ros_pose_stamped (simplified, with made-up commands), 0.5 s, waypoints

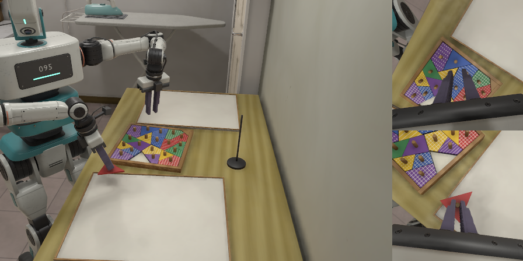R 449 42 81, 9 31 -95, 96 -28 0, 12. L 295 364 133, -15 2 -99, 14 99 0, 24. Base. Camera 1365 -478 832, -59 63 -51, 71 70 4
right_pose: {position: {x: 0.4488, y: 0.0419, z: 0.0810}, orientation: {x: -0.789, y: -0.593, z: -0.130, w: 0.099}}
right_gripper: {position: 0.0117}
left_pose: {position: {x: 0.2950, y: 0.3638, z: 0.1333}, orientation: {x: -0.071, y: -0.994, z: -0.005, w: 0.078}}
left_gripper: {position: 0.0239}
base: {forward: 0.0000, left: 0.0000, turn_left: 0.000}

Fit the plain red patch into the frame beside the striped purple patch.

right_pose: {position: {x: 0.4224, y: 0.1759, z: 0.0739}, orientation: {x: -0.877, y: -0.452, z: -0.147, w: 0.073}}
right_gripper: {position: 0.0000}
left_pose: {position: {x: 0.2487, y: 0.4792, z: 0.1443}, orientation: {x: -0.073, y: -0.997, z: -0.002, w: 0.012}}
